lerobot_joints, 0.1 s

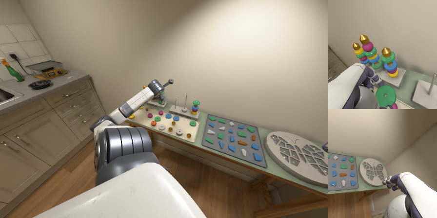R joints 117 15 -78 101 -98 101 -96, 477 31 424, 0 0 -100, 100 0 0, 96, tips 15 -12 123, 21 106 124, 4 106 125, -13 107 122, -28 104 102. L joints -26 53 45 109 28 -87 82, 374 670 136, 33 0 -94, -1 -100 0, 27, tips 15 -17 124, 15 -73 126, 7 -45 63, -10 -42 56, -22 -42 51. Torso joints 687. Base. Head 63 40. Camera 89 76 609, 35 68 -64, 89 -46 0
{"right_j1.pos": 116.6, "right_j2.pos": 15.1, "right_j3.pos": -77.8, "right_j4.pos": 101.1, "right_j5.pos": -98.3, "right_j6.pos": 101.2, "right_j7.pos": -95.9, "right_grip.pos": 100, "right_thumb_x.pos": 14.9, "right_thumb_y.pos": -12.0, "right_thumb_z.pos": 123.1, "right_index_x.pos": 21.1, "right_index_y.pos": 105.6, "right_index_z.pos": 124.2, "right_middle_x.pos": 3.9, "right_middle_y.pos": 106.3, "right_middle_z.pos": 125.3, "right_ring_x.pos": -12.5, "right_ring_y.pos": 106.7, "right_ring_z.pos": 121.6, "right_little_x.pos": -28.1, "right_little_y.pos": 104.4, "right_little_z.pos": 102.2, "left_j1.pos": -26.3, "left_j2.pos": 53.5, "left_j3.pos": 44.7, "left_j4.pos": 109.3, "left_j5.pos": 28.1, "left_j6.pos": -86.7, "left_j7.pos": 82.3, "left_grip.pos": 28, "left_thumb_x.pos": 14.7, "left_thumb_y.pos": -16.9, "left_thumb_z.pos": 124.3, "left_index_x.pos": 14.9, "left_index_y.pos": -73.2, "left_index_z.pos": 125.6, "left_middle_x.pos": 6.7, "left_middle_y.pos": -45.0, "left_middle_z.pos": 63.0, "left_ring_x.pos": -10.0, "left_ring_y.pos": -41.9, "left_ring_z.pos": 56.1, "left_little_x.pos": -21.9, "left_little_y.pos": -42.1, "left_little_z.pos": 50.7, "t1.pos": 687.3, "forward.pos": 0.0, "left.pos": 0.0, "turn_left.pos": 0.0, "pan.pos": 62.7, "tilt.pos": 39.8}

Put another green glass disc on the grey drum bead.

{"right_j1.pos": 116.6, "right_j2.pos": 15.2, "right_j3.pos": -77.7, "right_j4.pos": 101.0, "right_j5.pos": -98.2, "right_j6.pos": 101.2, "right_j7.pos": -96.0, "right_grip.pos": 100, "right_thumb_x.pos": 14.9, "right_thumb_y.pos": -12.0, "right_thumb_z.pos": 123.1, "right_index_x.pos": 21.1, "right_index_y.pos": 105.6, "right_index_z.pos": 124.3, "right_middle_x.pos": 3.9, "right_middle_y.pos": 106.3, "right_middle_z.pos": 125.3, "right_ring_x.pos": -12.6, "right_ring_y.pos": 106.7, "right_ring_z.pos": 121.6, "right_little_x.pos": -28.1, "right_little_y.pos": 104.3, "right_little_z.pos": 102.2, "left_j1.pos": -18.0, "left_j2.pos": 61.9, "left_j3.pos": 35.3, "left_j4.pos": 107.7, "left_j5.pos": 30.8, "left_j6.pos": -91.3, "left_j7.pos": 88.8, "left_grip.pos": 12, "left_thumb_x.pos": 15.9, "left_thumb_y.pos": -26.3, "left_thumb_z.pos": 123.0, "left_index_x.pos": 15.8, "left_index_y.pos": -64.3, "left_index_z.pos": 124.2, "left_middle_x.pos": 6.7, "left_middle_y.pos": -44.6, "left_middle_z.pos": 63.0, "left_ring_x.pos": -10.1, "left_ring_y.pos": -42.8, "left_ring_z.pos": 55.7, "left_little_x.pos": -21.4, "left_little_y.pos": -41.7, "left_little_z.pos": 50.9, "t1.pos": 686.4, "forward.pos": -0.1, "left.pos": -0.2, "turn_left.pos": 0.0, "pan.pos": 62.6, "tilt.pos": 39.7}
